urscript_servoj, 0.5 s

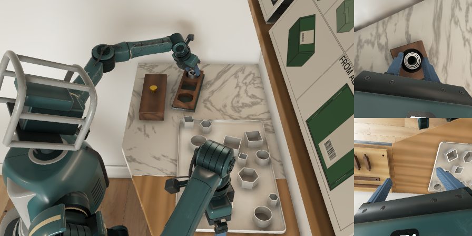R joints 144 57 -108 99 -57 113 -136, 370 -300 247, 0 0 -100, 0 100 0, 110. L joints 112 56 -120 54 92 -61 -149, 614 579 56, 43 26 -87, 54 -84 1, 47. Torso joints 267. Base. Camera 162 -763 986, 21 73 -65, 96 -27 0
servoj([2.5125, 0.9940, -1.8825, 1.7265, -0.9862, 1.9715, -2.3680]) # right
rq_move(0) # right
servoj([1.9546, 0.9728, -2.1028, 0.9375, 1.6120, -1.0657, -2.6026]) # left
rq_move(146) # left
set_torso([0.267])
set_base([0.000, 0.000, 0.0000])

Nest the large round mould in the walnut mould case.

servoj([2.5134, 0.9924, -1.8820, 1.7243, -0.9852, 1.9729, -2.3681]) # right
servoj([2.0579, 0.9403, -2.1315, 1.1309, 1.5817, -1.0959, -2.4870]) # left
rq_move(121) # left
